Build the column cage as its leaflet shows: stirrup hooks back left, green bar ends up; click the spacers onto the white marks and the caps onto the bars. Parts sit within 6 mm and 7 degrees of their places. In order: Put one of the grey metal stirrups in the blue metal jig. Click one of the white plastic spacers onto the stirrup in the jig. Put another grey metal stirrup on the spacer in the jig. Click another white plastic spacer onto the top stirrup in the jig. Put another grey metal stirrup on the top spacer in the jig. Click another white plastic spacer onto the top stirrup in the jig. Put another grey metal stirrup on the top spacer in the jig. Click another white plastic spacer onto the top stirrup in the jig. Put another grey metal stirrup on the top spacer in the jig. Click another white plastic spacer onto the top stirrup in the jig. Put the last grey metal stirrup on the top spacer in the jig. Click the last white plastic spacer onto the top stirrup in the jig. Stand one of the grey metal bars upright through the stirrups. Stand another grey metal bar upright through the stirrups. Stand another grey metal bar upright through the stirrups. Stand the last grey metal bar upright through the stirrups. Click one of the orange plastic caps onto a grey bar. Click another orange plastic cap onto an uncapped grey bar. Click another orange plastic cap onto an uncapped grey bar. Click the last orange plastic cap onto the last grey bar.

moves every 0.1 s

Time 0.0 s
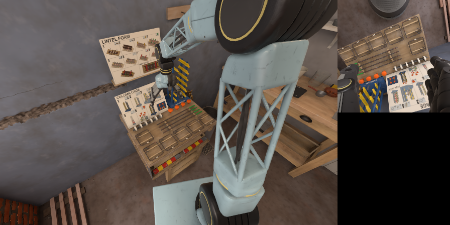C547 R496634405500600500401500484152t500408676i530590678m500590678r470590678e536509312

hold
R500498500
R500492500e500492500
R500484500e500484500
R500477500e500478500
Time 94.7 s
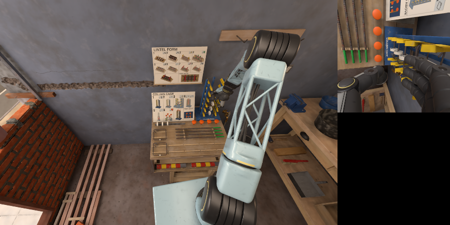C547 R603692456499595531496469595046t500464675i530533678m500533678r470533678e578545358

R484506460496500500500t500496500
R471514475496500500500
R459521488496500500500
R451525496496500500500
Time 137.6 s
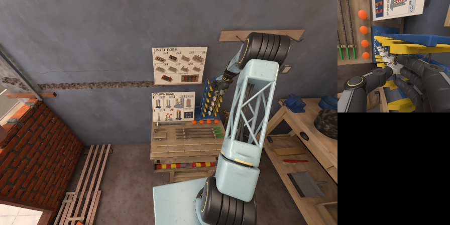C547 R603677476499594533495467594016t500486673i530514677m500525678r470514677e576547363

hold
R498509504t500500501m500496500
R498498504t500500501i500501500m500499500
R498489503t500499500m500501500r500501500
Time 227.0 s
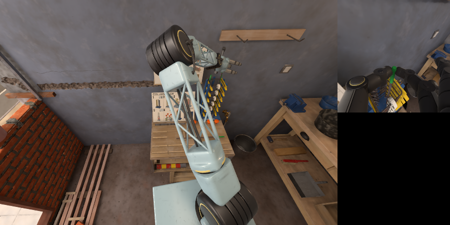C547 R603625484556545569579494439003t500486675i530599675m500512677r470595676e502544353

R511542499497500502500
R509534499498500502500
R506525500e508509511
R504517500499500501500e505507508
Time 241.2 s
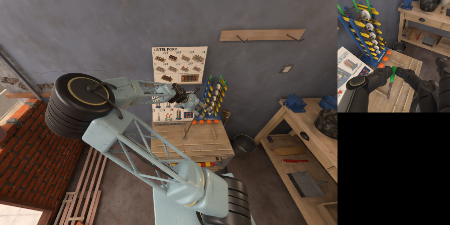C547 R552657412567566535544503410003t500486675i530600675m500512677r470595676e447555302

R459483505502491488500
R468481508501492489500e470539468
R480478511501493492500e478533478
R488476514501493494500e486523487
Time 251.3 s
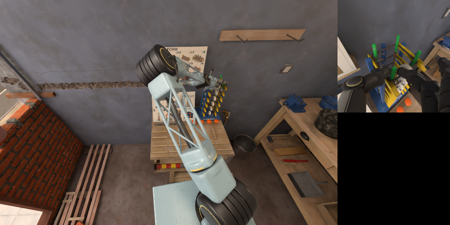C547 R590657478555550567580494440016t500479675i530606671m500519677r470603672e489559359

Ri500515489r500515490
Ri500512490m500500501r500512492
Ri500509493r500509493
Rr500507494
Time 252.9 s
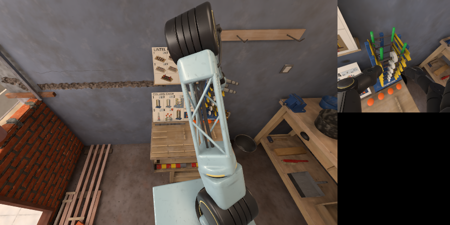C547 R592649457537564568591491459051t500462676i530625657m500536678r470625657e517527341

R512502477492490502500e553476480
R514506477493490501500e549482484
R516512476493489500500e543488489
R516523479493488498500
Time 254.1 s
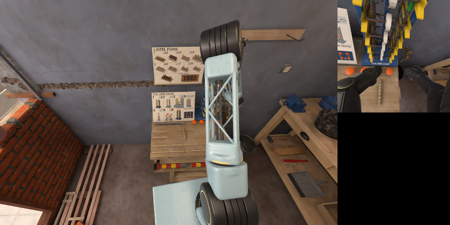C547 R608688444514574566598481500052t500461676i530625657m500536678r470625657e542543363

R514548501497493506500e536534527
R513548502497492507500e539534524
R512548502497492507500e539537522
R513547502496493507500e537538520
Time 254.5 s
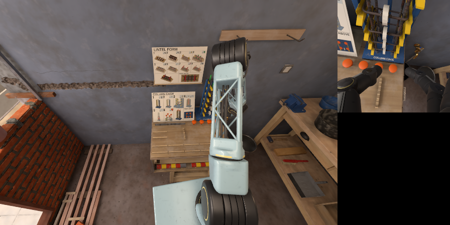C547 R613706445502577564599489510052t500461676i530625657m500536678r470625657e557558373

R513547503496493506500e533540519
R511548505496494504500
R509548506497495503500
R505546509497497502500
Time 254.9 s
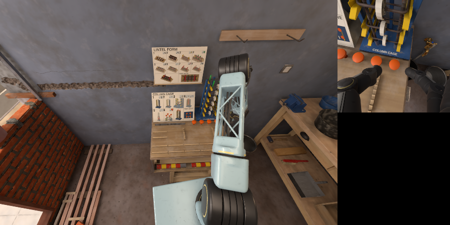C547 R617729447489581558598498520052t500461676i530625657m500536678r470625657e569575381

R503545510498498501500
R501539511499499501500e506537512
R500533509
R500520507
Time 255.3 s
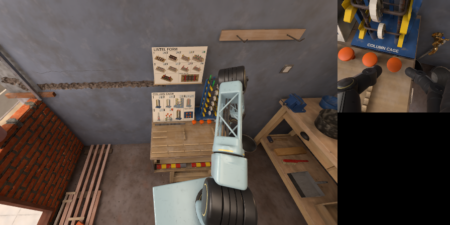C547 R618745451486582556597501522052t500461676i530625657m500536678r470625657e573590386

hold
hold
hold
R499507505
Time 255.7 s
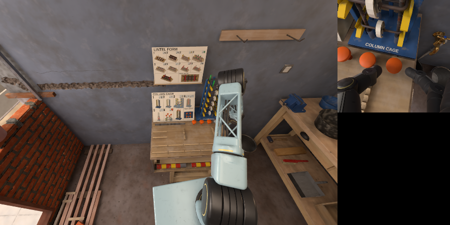C547 R618747452487582556598500522052t500461676i530625657m500536678r470625657e574592386

R499514510
R498518512
R499514509
R499508504
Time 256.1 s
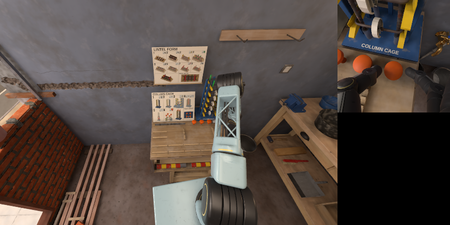C547 R618754456487582556597501522052t500461676i530625657m500536678r470625657e574598388

hold
hold
Rt500502500m500498500
R500500500t500506500m500494500
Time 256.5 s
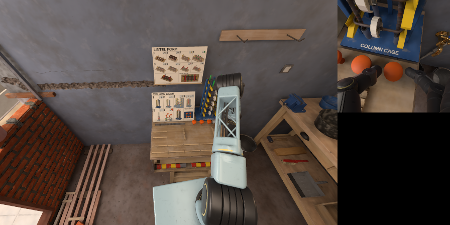C547 R618754456487582556598500522052t500461676i530625657m500536678r470625657e574599388

hold
Rt500506500m500494500
Rt500506500m500494500
Rt500502499m500498499
Rt500513496i500498502m500480493r500497502
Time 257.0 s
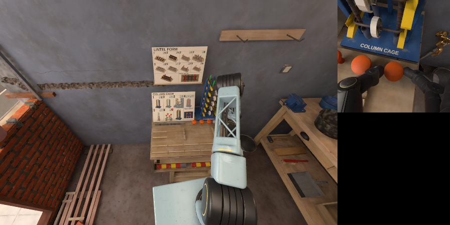C547 R618754456487582556598500522040t500467676i530625657m500531679r470625657e574599388

Rt500525490i500494505m500462483r500494505
Rt500534485i500491508m500450474r500493506
Rt500533486i500492507m500452475r500492506
Ri500492506m500451475r500492506
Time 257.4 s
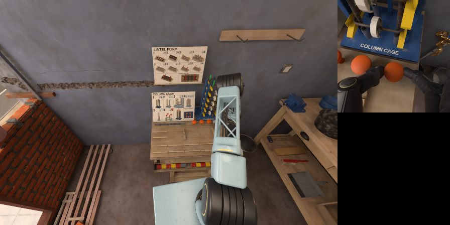C547 R618754456487582556598500522036t500470675i530618663m500529677r470619662e574599388

Ri500492506r500492506
Ri500494504r500492505
R500497500r500492505
R500485500r500492505
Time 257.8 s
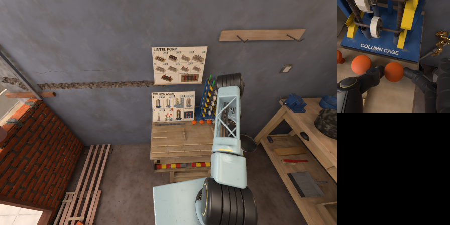C547 R618754456487582556598500522036t500470675i530607671m500529677r470609669e574598388

R499470500i500502499r500492505e492476496
R495455499499502499500r500492504
R489450497499504498500
R482448496498508495500
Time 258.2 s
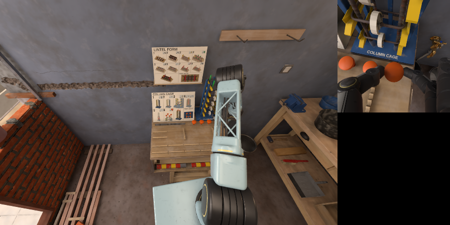C547 R616738456490582556598499519036t500470675i530606671m500529677r470598675e569584385

R475450495497512493500r500496501e451448486
R470450495496514491500e442450483
R469451494496514490500e443453479
R472451494496513490500e449455475
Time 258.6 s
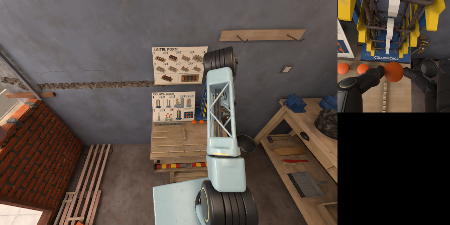C547 R606718453509584553599488502036t500470675i530607671m500529677r470594676e548563377

R474450495495512490500e459457471
R477449497496511491500
R480447498497510493500
R483446498497508496500
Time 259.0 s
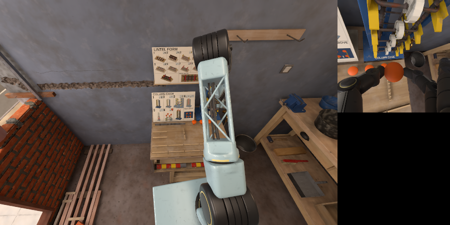C547 R598700452525585547597477489036t500470675i530607671m500529677r470594676e536545365

R488445499498506498500e537455459
R492444500500504500500e538460459
R493445501501503503500e539465459
R498443502503501506500e538469458
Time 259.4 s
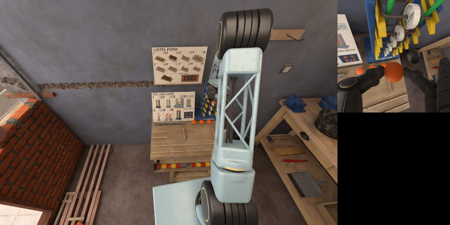C547 R592677451531584544595475481036t500470675i530607671m500529677r470594676e550529348

R502444502504500509500e534473458
R502444502506500510500e531476458
R501445505507500510500e528480461
R499450514507500510500e525488472
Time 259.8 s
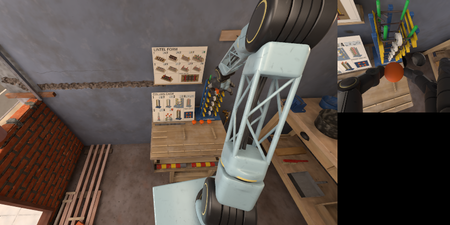C547 R592652452521584550597489478036t500470675i530607671m500529677r470594676e561518331

R498459526506499509500
R496473540504499506500
R494486550503500503500
R491495554
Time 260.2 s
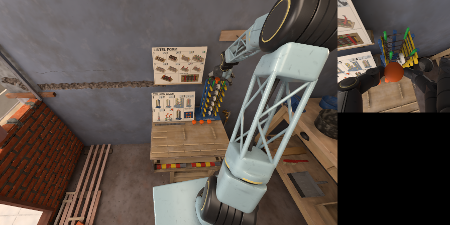C547 R590639467513582555598499478036t500470675i530607671m500529677r470594676e567520332

R492499553
R493500545
R495500535e503519524
R497500519501500500500e504511513
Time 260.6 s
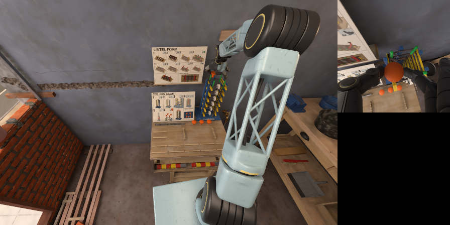C547 R587639486513582555598499478036t500470675i530607671m500529677r470594676e568529345

R500499507e502504504
R500499500e499499500
Re499499500
hold
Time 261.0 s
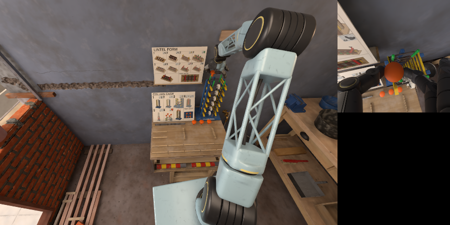C547 R587639488513582556598499478036t500470675i530607671m500529677r470594676e568530346

hold
R504502513
R506505526
R507508532
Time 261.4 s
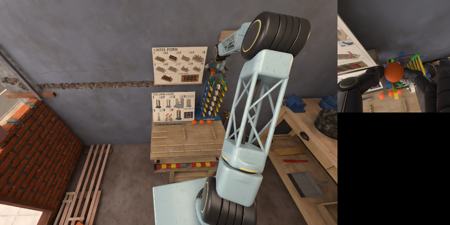C547 R588639491513582556598499478036t500470675i530607671m500529677r470594676e569534351

R505508528499500500500
R502507519
R500511512
R500515506
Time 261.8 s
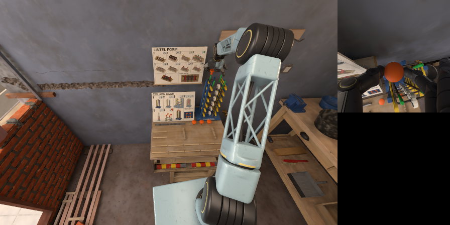C547 R589643501513583555598499478036t500470675i530607671m500529677r470594676e570541358

R500515501
R500509499
hold
hold
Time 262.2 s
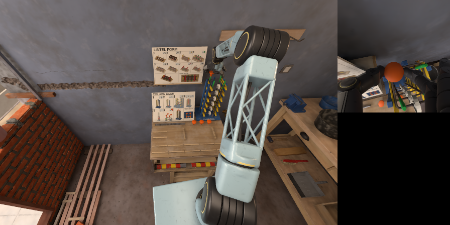C547 R589648502513582555598499479036t500470675i530607671m500529677r470594676e570543359

R501506500
R500512500
R500516500
R500514500
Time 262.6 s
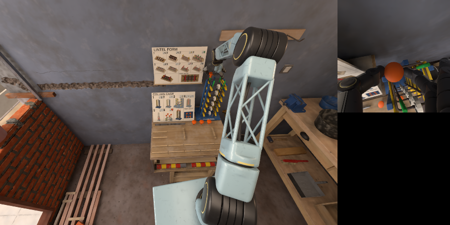C547 R589652502513582555598499478036t500470675i530607671m500529677r470594676e570544360

R500513499
R499513499
R499509500
R500503500
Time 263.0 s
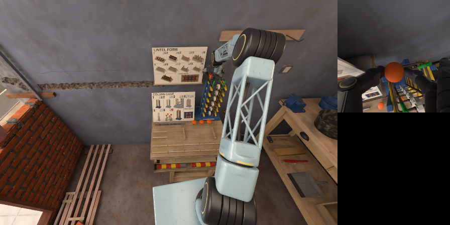C547 R589653502513582556598499478036t500470675i530607671m500529677r470594676e569544361

R501498501
R500494501
R499493501
hold
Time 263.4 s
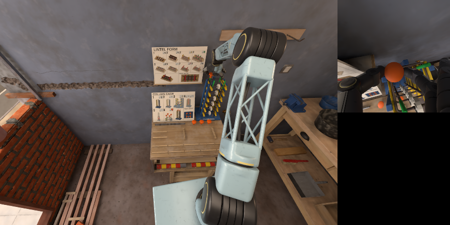C547 R589652502513582555598499478036t500470675i530607671m500529677r470594676e569544360

hold
hold
R500502499
R500505499t500524491m500461483e506502500
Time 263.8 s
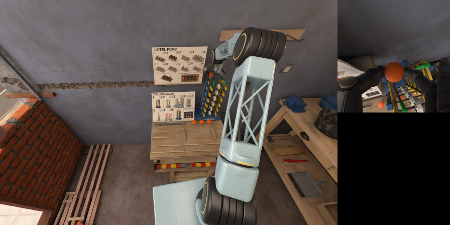C547 R589652502513582555598499478036t500470675i530607671m500529677r470594676e569544360

Rt500508498i500501500m500486497e506502500
Rt500499500m500500501
R500500499m500501500
Ri500500501
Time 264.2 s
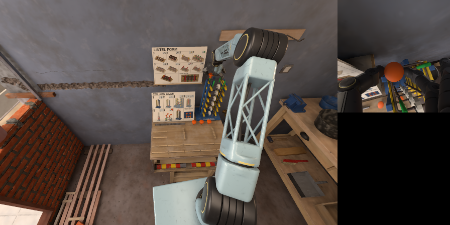C547 R589653502513582555598499478040t500468675i530607671m500531679r470594676e571544361

Rt500500499i500500501m500500499
Rt500497500i500501500m500502500r500502499
Rt500494500i500507495m500505500r500512495
Rt500493501i500510493m500505500r500520489
